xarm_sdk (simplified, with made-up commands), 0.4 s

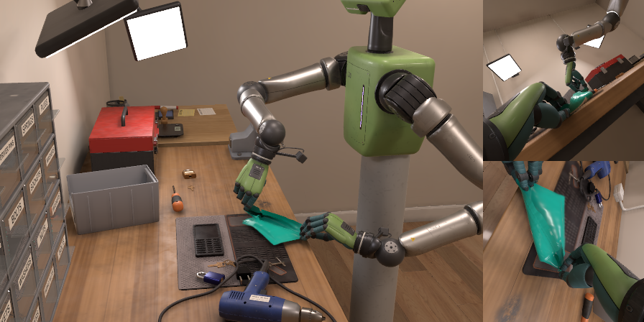R 466 118 42, 20 -44 -88, 43 84 -32, 0, tips 13 47 123, 16 59 123, 7 45 62, -10 43 56, -22 42 51. L 332 270 13, 75 -47 -46, -39 25 -89, 0, tips 19 -47 122, 22 -60 127, 4 -55 125, -13 -49 122, -27 -51 109. Camera 739 1571 706, -16 -93 -34, -98 17 0
right.set_servo_cartesian([465.5, 118.4, 42.3, -159.9, 20.8, 160.2])
right.set_gripper_position(0)
right.move_thumb(12.5, 47.4, 122.8)
right.move_index(16.0, 59.4, 123.0)
right.move_middle(6.5, 44.8, 62.3)
right.move_ring(-9.8, 42.6, 55.8)
right.move_little(-22.0, 42.2, 51.2)
left.set_servo_cartesian([332.4, 269.8, 12.8, -117.6, 0.2, -122.3])
left.set_gripper_position(0)
left.move_thumb(19.1, -47.1, 122.0)
left.move_index(22.0, -60.1, 127.1)
left.move_middle(4.0, -54.6, 125.1)
left.move_ring(-12.5, -49.2, 122.0)
left.move_little(-27.2, -50.7, 109.3)

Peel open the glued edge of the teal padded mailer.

right.set_servo_cartesian([476.6, 113.4, 41.1, -159.8, 20.6, 148.8])
right.move_thumb(17.7, 67.5, 112.8)
right.move_index(18.7, 42.1, 116.2)
right.move_middle(6.5, 44.9, 62.3)
right.move_ring(-9.9, 42.0, 56.1)
right.move_little(-21.6, 42.2, 51.2)
left.set_servo_cartesian([330.4, 272.6, 11.9, -117.8, 0.2, -122.2])
left.move_thumb(19.4, -70.1, 109.7)
left.move_index(19.5, -37.7, 118.2)
left.move_middle(4.4, -47.0, 121.4)
left.move_ring(-12.5, -49.8, 121.9)
left.move_little(-27.1, -50.7, 109.3)
